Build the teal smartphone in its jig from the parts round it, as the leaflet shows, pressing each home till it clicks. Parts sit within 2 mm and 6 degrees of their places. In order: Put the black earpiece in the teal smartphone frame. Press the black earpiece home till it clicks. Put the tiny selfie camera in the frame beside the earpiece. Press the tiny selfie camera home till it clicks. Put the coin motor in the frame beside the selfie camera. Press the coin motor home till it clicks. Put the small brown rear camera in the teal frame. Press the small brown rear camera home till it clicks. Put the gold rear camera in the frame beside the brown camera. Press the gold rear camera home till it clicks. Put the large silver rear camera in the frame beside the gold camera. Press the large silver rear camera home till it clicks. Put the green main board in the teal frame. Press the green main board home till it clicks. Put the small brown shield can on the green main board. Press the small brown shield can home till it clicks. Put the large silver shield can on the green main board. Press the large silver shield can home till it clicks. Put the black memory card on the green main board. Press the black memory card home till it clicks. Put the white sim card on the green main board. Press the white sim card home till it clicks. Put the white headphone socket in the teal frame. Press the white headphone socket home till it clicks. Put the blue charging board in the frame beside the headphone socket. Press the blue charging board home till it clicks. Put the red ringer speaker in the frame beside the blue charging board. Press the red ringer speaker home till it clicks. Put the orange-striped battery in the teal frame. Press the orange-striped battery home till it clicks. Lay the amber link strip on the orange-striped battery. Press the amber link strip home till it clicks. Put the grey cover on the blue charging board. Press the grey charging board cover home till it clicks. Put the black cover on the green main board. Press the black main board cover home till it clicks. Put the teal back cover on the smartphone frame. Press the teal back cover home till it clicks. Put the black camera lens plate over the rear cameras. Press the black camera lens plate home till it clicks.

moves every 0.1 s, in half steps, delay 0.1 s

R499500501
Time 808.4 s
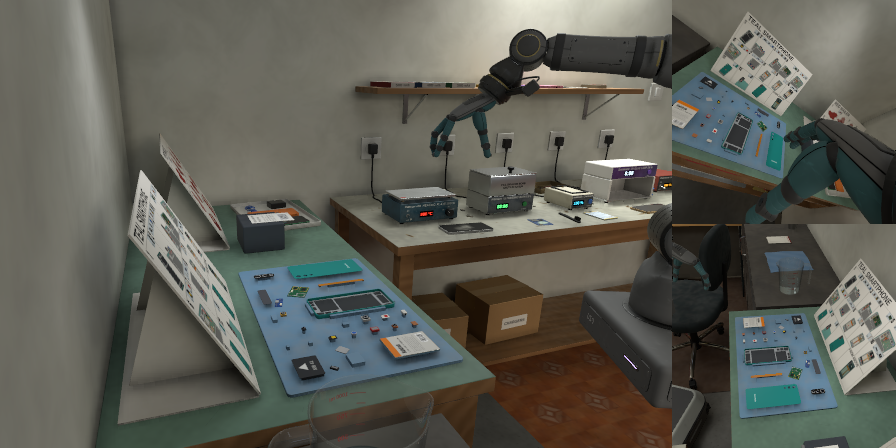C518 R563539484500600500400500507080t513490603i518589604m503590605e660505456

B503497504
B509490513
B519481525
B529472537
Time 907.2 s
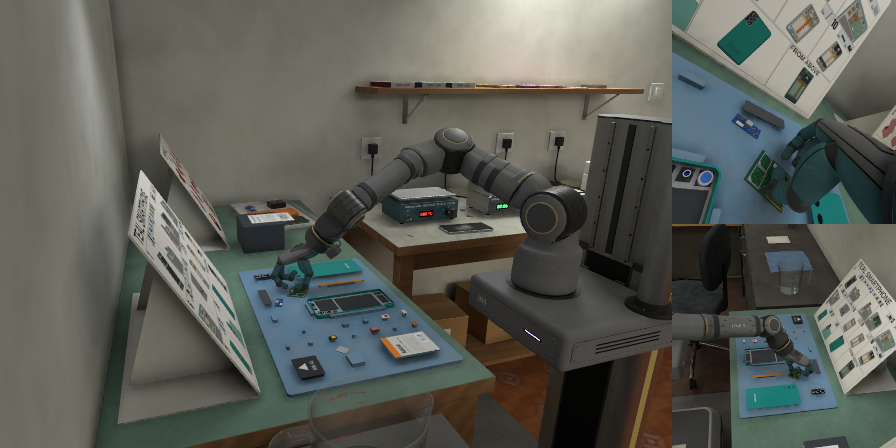C518 R479614487495600501402495518005t515527590i515552591m505536562e568545527

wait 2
Rt500502501i500498501
Rt500505501i500496501
Ri500495500
Ri501494500
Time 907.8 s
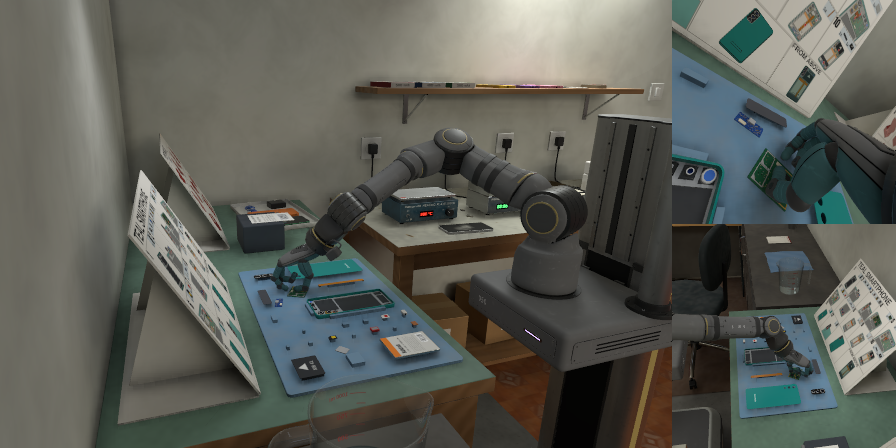C518 R479615486495600501402495518003t515528590i515551592m505536562e568545527

Rt500502500i501494499
Rt500502500i500499499
Rt500498500i500499499
Rt500500499i500497498
Rm500500498
R500500500m500500497
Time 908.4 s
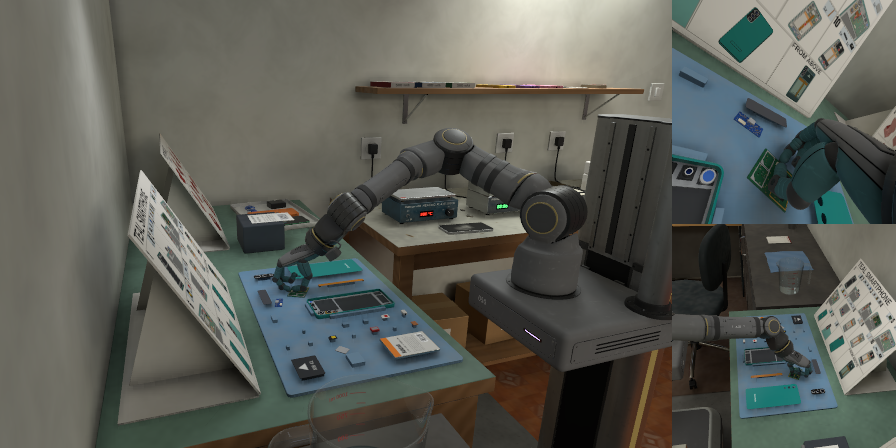C518 R479615487495600501402495518000t515531590i516547591m505536562e568545527

R500496500t500501500
R500494500m500500497
R500490500i500498499
R500486500t500501500i500498500
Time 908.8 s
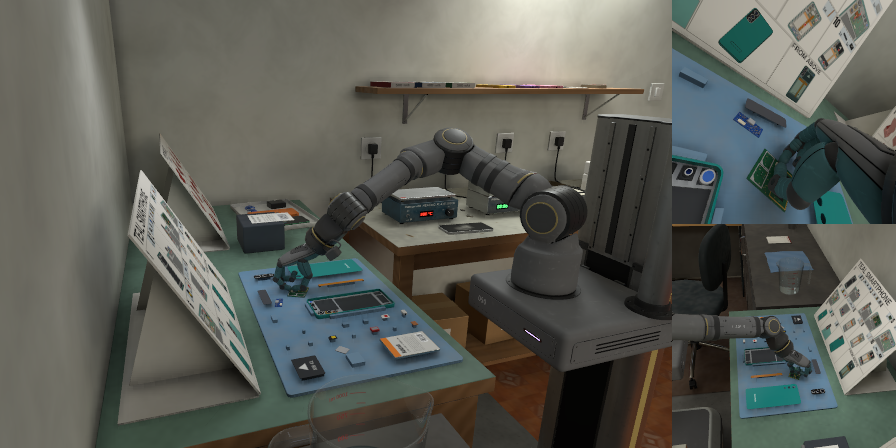C518 R479615487495600501402495518000t515532590i516544590m506536558e568545527

R500482500t500501501i500500501m500500505
R500476500t500504501i500498501
R500474500500502500500
R501480501500514500500t500504500
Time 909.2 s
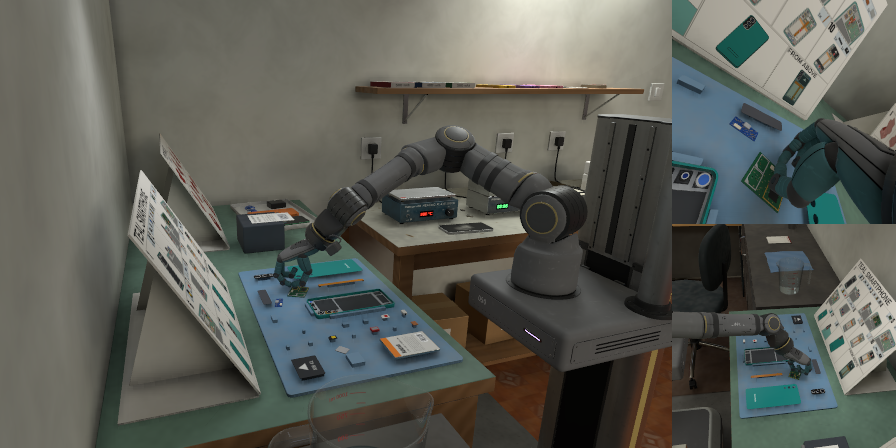C518 R479612486495600501402495518000t515533591i516544592m506536562e569543527

R501488501500530500500t500502498i500497498m500501499
R501496501500532500500t501502498i501497498m500500498
Rm500500497
R500500500m500500497
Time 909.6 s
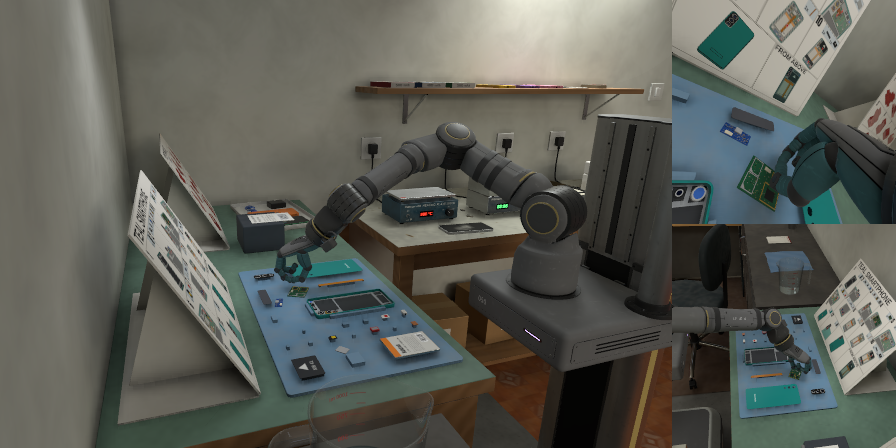C518 R479610487495600502405495531000t515534590i516543591m506536561e568541525

Rt500503499
Rm500500498
hold
Rt500501499i500499499
Rt500497500i499504500m500500502
Rt500493500i499509500m500500504
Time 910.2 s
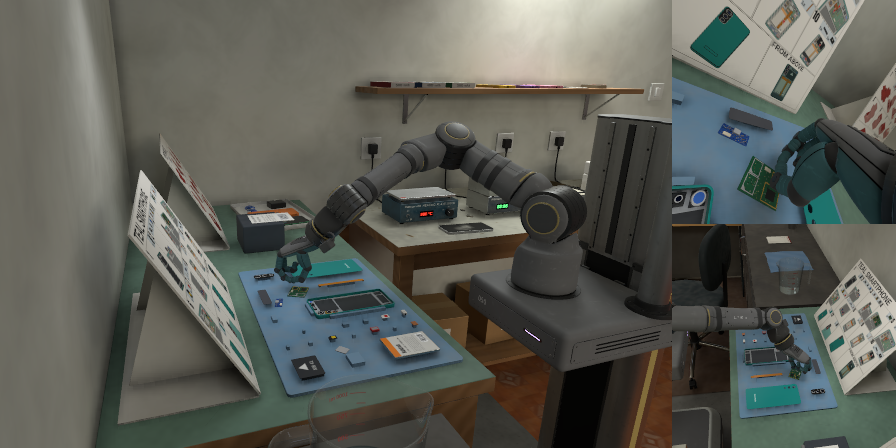C518 R479610487495600502406495533000t515534590i516543591m506536558e567541524

Rt500493500
Ri499506500
hold
hold
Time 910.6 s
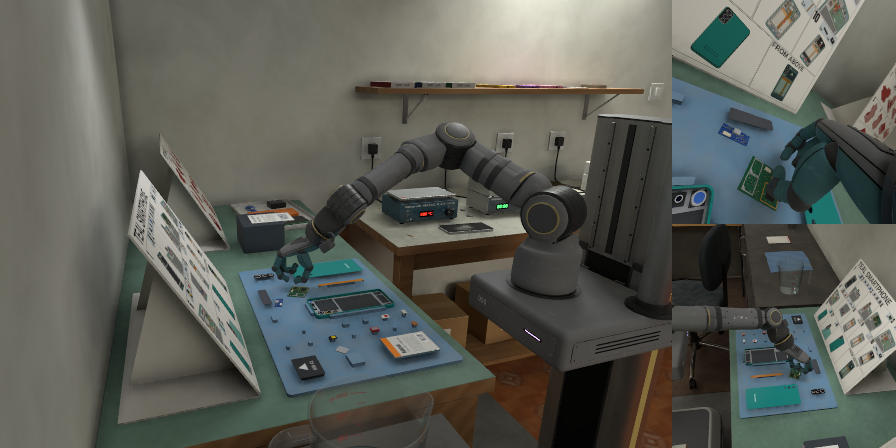C518 R479610487495600502406495533004t514528590i515551591m506536562e567541524

hold
R503494508499500499500
R506486520497500494500
R509480528497500492500
R509480528
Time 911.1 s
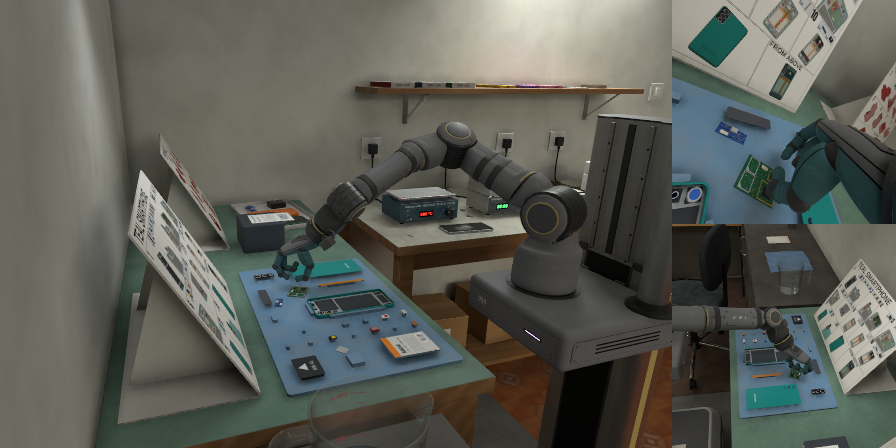C518 R480609488497600501406497533005t514527590i515552591m506536562e568541524

R506486520497500494500
R503492511
hold
hold
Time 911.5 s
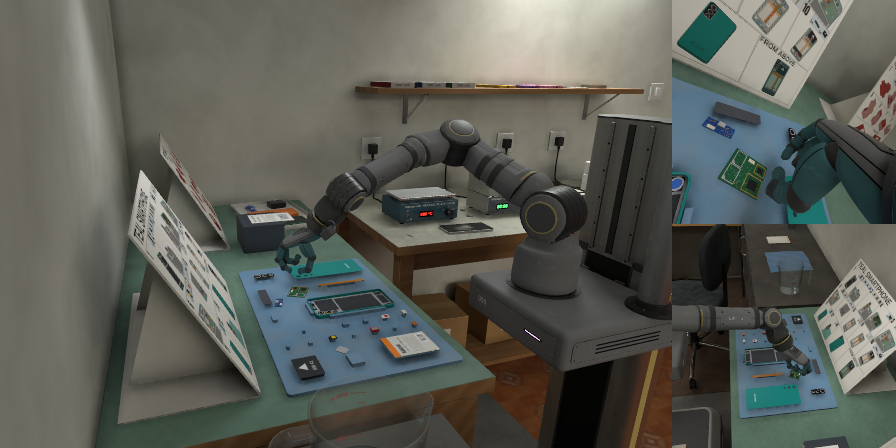C518 R481607491500600500406500533005t514527590i515552591m506536562e570540526

hold
R496516487501488501500
R491530475501474504500
R489538469503470506500
R490534470501472504500
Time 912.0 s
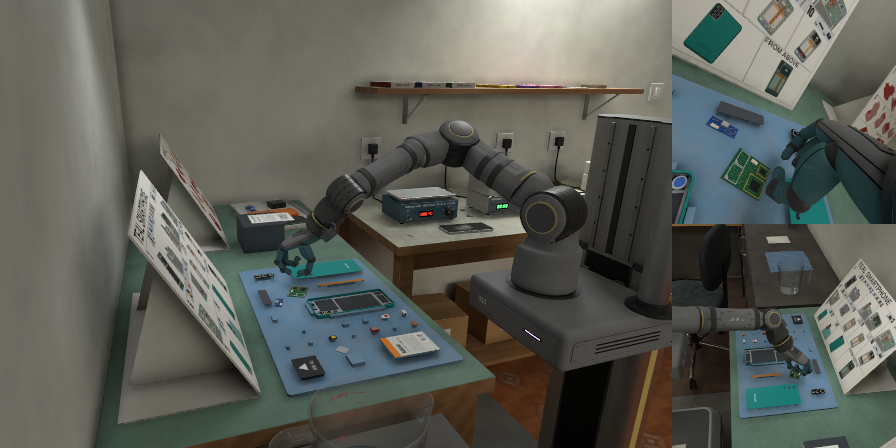C518 R480608490499600500404499529005t514527590i515552591m506536562e570541526

R493528482
R496524490
R497518497
R499512499e497512506
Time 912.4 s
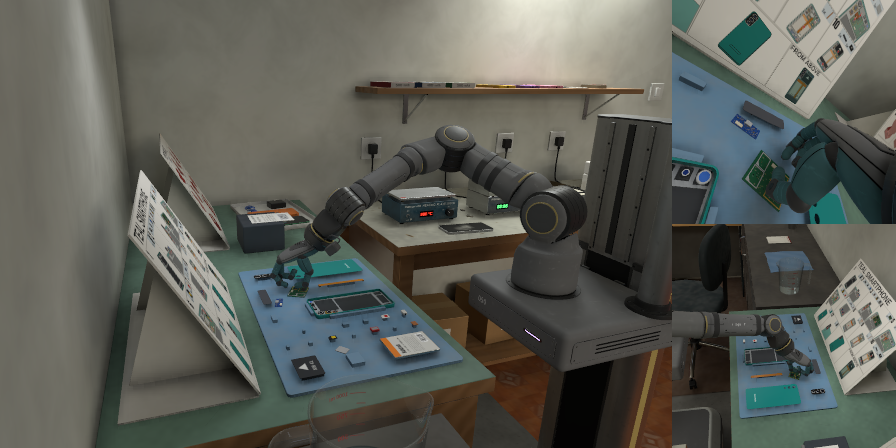C518 R479614487498600501401498517005t514527590i515552591m506536562e568543526

R500508500
hold
hold
hold
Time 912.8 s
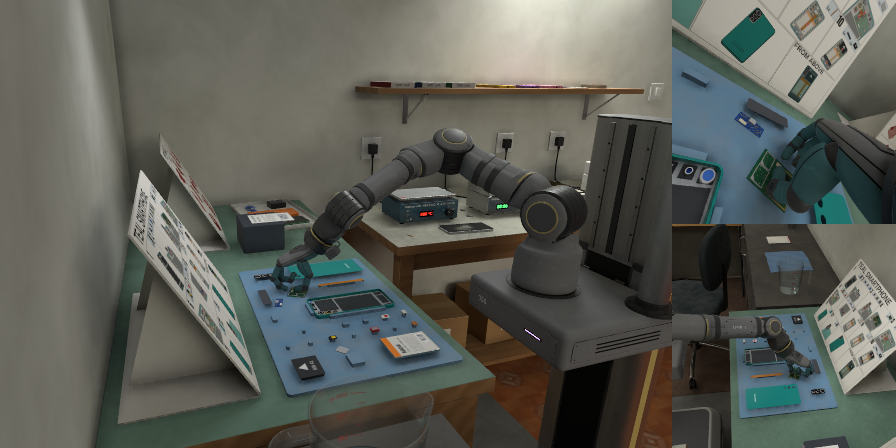C518 R479615486497600501401497517005t514527590i515552591m506536562e568545527

Rt500503501i500498500
Rt500505501i500495500
hold
Ri500495500
Rt500502500i500495500
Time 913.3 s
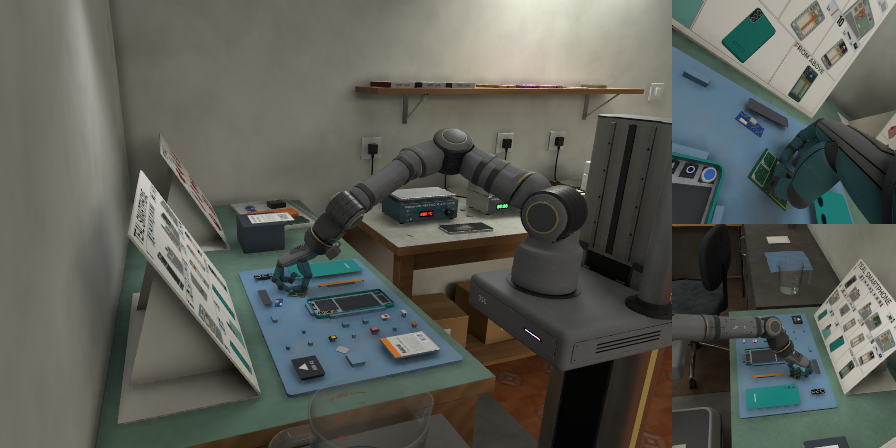C518 R479615486497600501401497517000t514531590i515548592m506536562e568545527

Rt500502500i500500501
Rt500503500i500501500
Rt500501499i500498499
Ri501496498m500500498
Rm500500497
Rt501502499
Rm500500497
Rm500500497
hold
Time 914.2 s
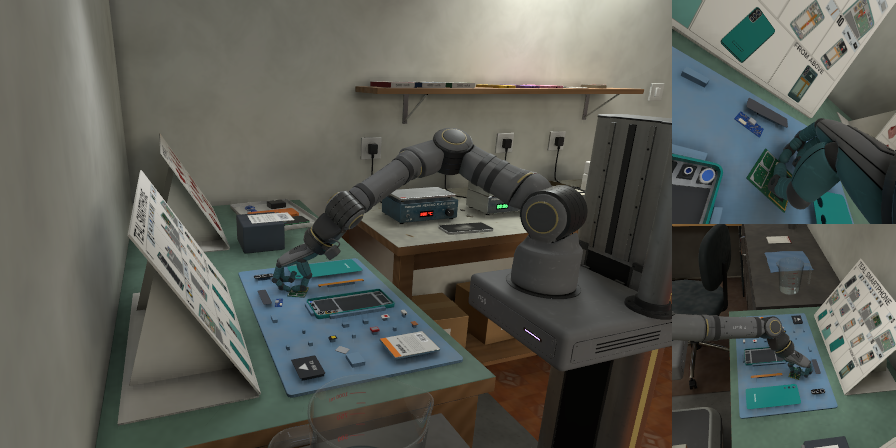C518 R479615486497600501401497517000t515531590i516546591m506537559e568545527

hold
R500500500
R500498500
R501498501500508500500
R501498501501518501500
R501498504501534501500m500501499
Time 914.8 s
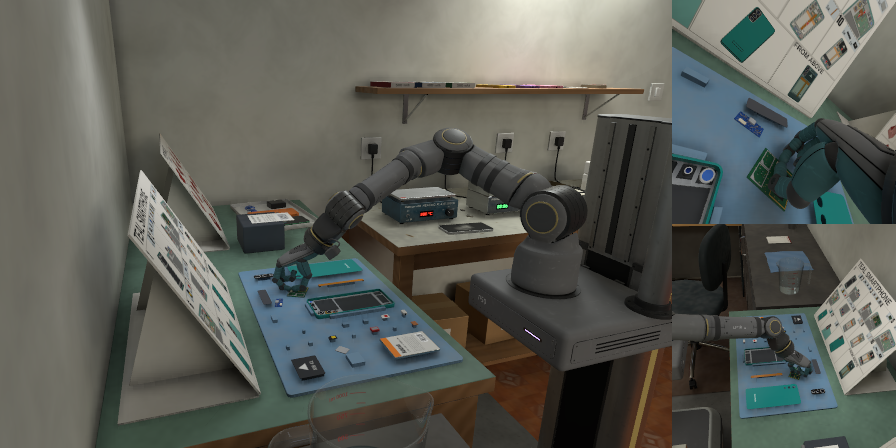C518 R479615487497600501402497517000t515532590i516545591m506537556e568545527

R501500504500546500500i500498500
R503500508500558500500
R504500507500564500500e473502462
R506500508500570500500t500502500e470506459
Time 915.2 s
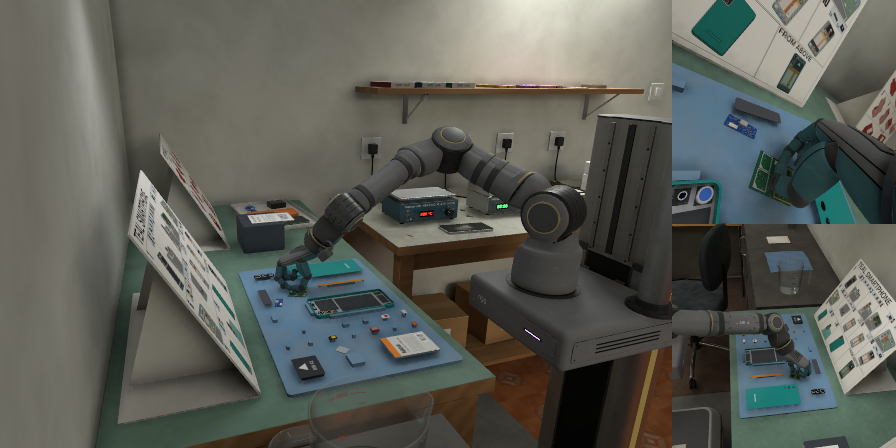C518 R479615487497600501408497538000t515533590i516543590m506537556e565543523

R507500507500572500500e469512458
R508500506501572499500t500502499e467514453
R508500506503572500500t500502499i500498500e466518452
R508500503503572500500
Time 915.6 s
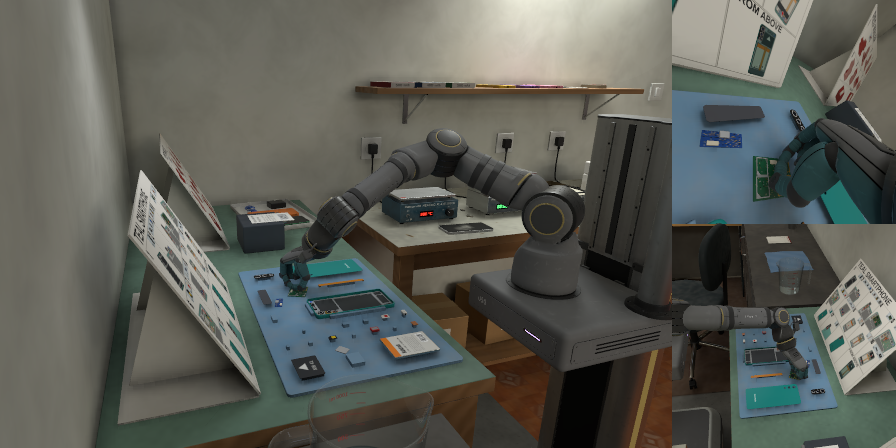C518 R480615489498600502429497571000t515533590i516543591m506537556e561545517

R510500504501572501500
R510500501500572500500t500503499
R510500501500570500500
R508500500501562499500
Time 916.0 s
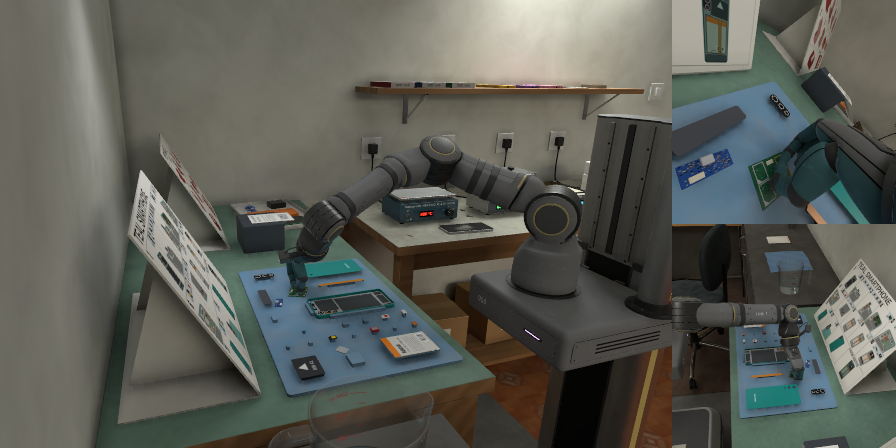C518 R481615489499600503463497593000t515533590i516543591m506537555e556548509

R506500500501540499500
hold
R501500501500506500500t500502499
Rm500500501
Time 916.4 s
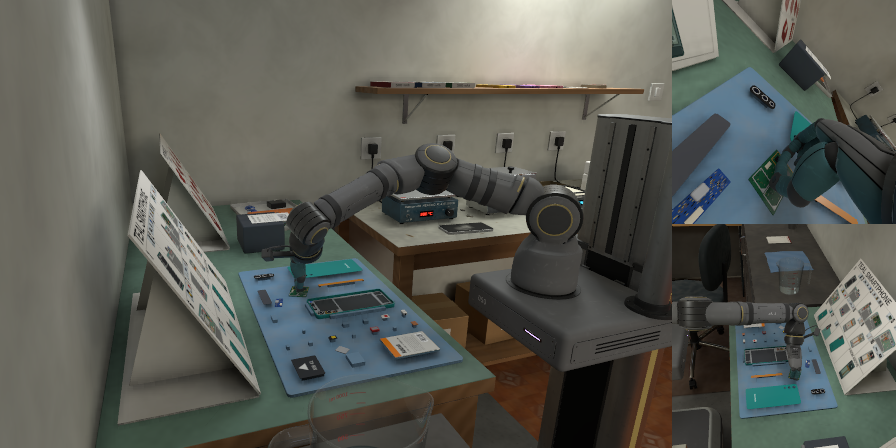C518 R482615489500600503489497599000t515534590i516543591m506537555e553551503

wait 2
Rt500501499i500499499m500500501
Rt500498500i500503500m499500502
Rt500494500i499508500m499501503
Rt500493501i499509501m500499505
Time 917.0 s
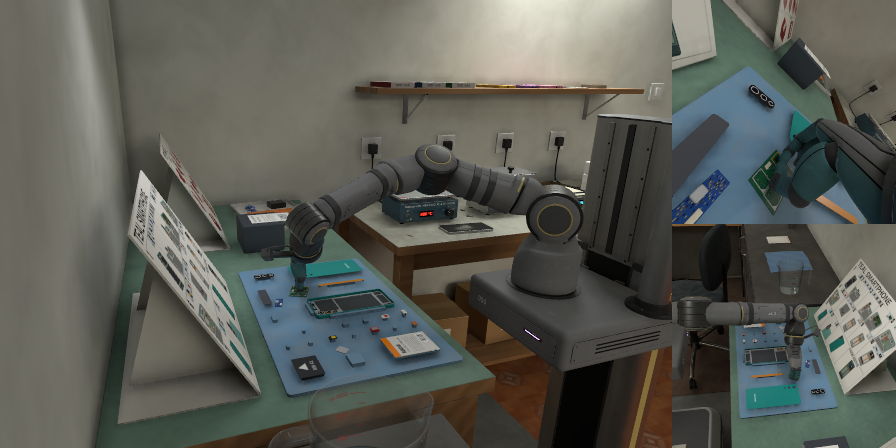C518 R483615489500600503490497599000t515533590i516544591m505537557e553551503

hold
Rt500496501i499504501m500499503
Ri499503500
Rt500497500
R500496500
R500490500
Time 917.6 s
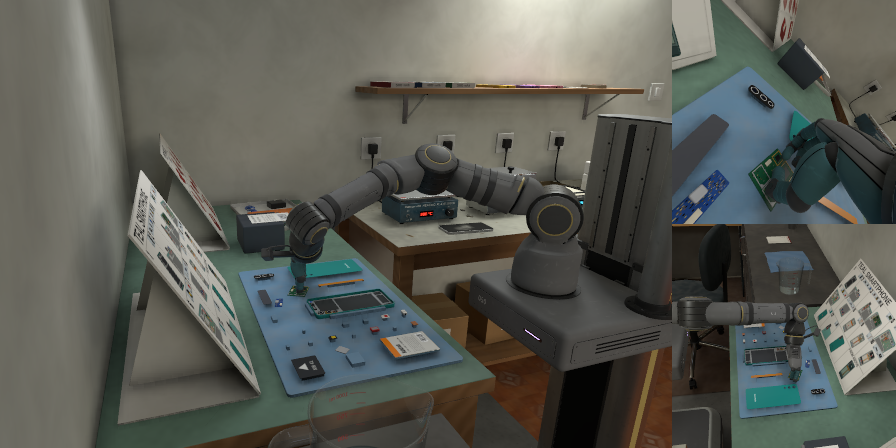C518 R483615489500600503490497599005t515527590i515553591m505537562e553551503

R501482501497500500500
R506474503494500500500t500503499i500497499m500500499
R507474501494500500500t500502500i500499500m500500501
R506482503i500498500m500500499
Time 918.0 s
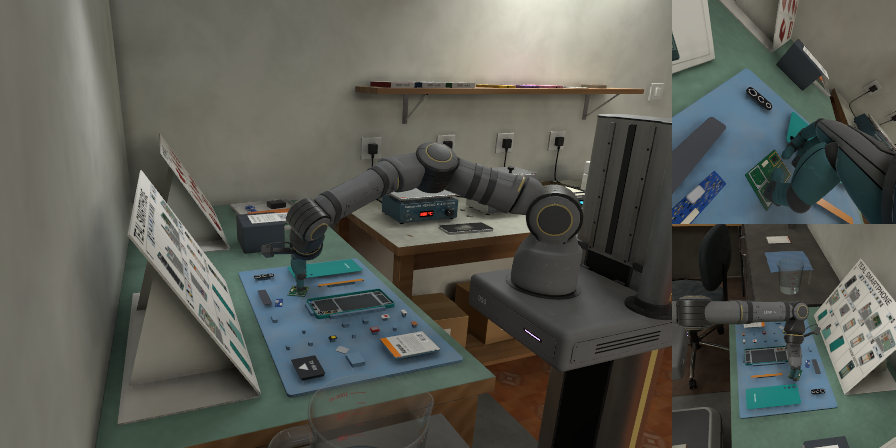C518 R483613489500600502489498599007t515525590i515553591m505537562e553549503

Rt500502499i500498499m500500498
R500498500499500499500t500499500i500499500m500501500
R500498500t500500501i500501500m500500501
Rt500499501
